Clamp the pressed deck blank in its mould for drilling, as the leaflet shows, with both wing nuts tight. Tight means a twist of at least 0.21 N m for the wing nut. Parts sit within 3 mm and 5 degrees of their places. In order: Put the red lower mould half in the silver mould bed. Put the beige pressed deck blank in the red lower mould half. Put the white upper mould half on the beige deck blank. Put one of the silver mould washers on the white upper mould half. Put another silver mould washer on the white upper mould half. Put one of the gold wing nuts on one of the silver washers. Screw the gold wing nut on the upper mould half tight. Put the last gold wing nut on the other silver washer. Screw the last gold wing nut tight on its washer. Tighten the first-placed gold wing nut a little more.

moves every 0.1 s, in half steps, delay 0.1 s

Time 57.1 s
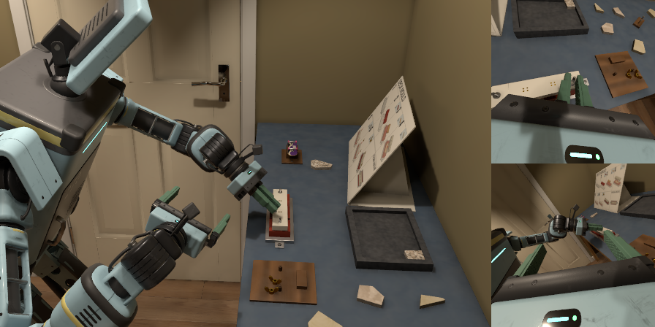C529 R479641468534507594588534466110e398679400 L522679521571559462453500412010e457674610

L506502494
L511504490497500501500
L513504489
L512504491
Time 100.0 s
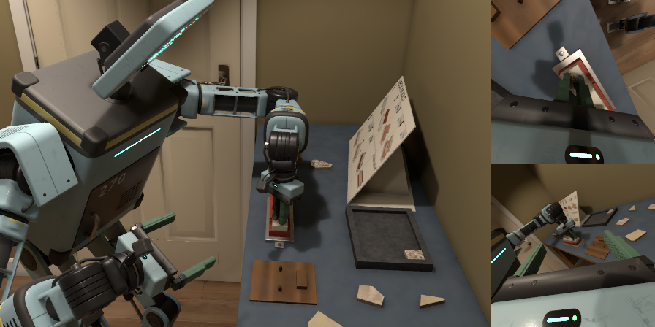C529 R478641439569507572567534433110e375679409 L524687519499600499438500578013e528638596

hold
hold
L502490501
L501470503500496500500
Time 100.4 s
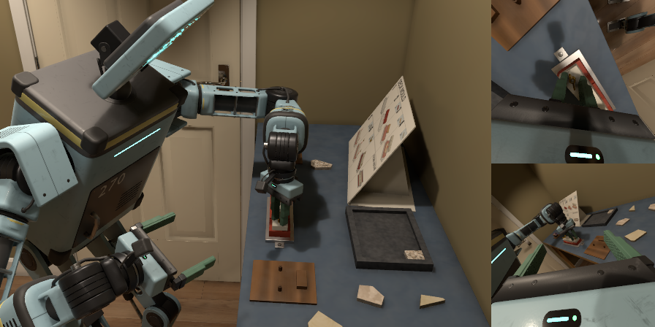C529 R478641439569507572567534433110e375679409 L524688519499600499438500579022e528638597

L501464514500480500500
L501476533500456500500
L503492553500432500500
L505500566500416500500
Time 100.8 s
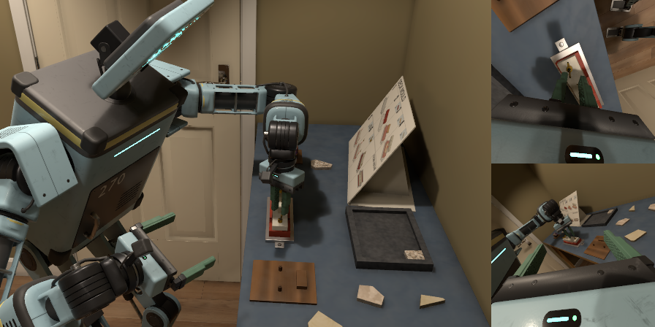C529 R477641439569507572567534433110e375679409 L524682524500600499422500563022e528635600

L506502571500406500500e481498570
L504502575500402500500e477492575
L504500575500404500500
L504500572500406500500
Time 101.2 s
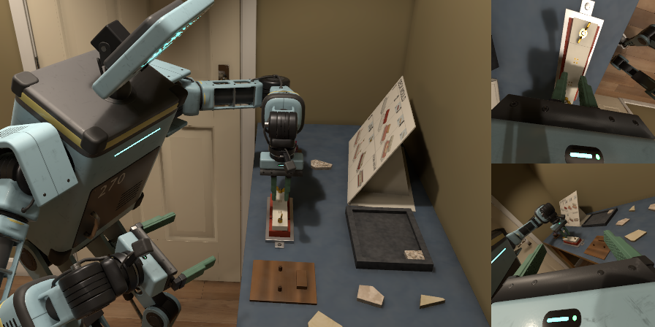C529 R478641439569507572567534433110e375679409 L525682539500600499400500498022e524635615

L505502566500412500500
L504502556502426501500
L502502543502444501500
L501500529500462500500
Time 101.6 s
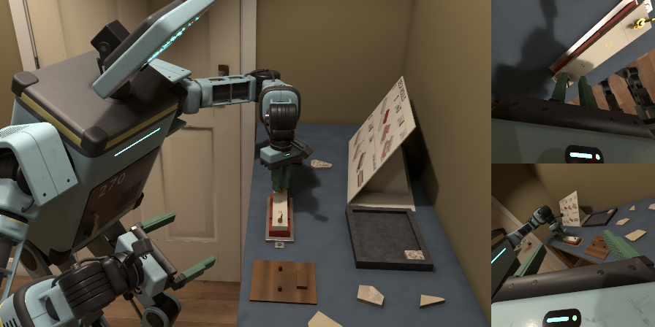C529 R477641439569507572567534433110e375679409 L526682553501600499419500441022e517635629

L501500517500478500500
L500500507500490500500
hold
hold
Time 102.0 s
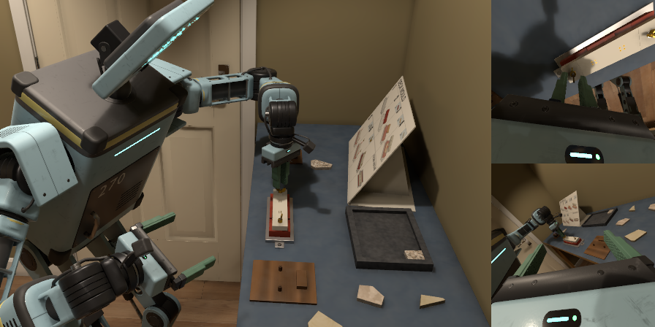C529 R478641439569507572567534433110e375679409 L526682556501600499428500430022e515634633

L501512498502500501500
L502522501501500503500
L502524501
L502520501
